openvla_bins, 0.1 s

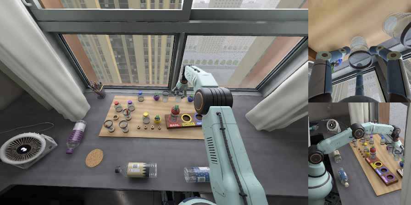R 216 -69 868, 0 57 82, -47 -72 51, 54, tips 0 -34 147, 31 18 147, -30 17 147. Base. Camera 691, 0 -67 -74

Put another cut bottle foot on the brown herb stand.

128 128 128 128 128 128 69 128 132 128 124 126 127 132 126 127 128 128 128
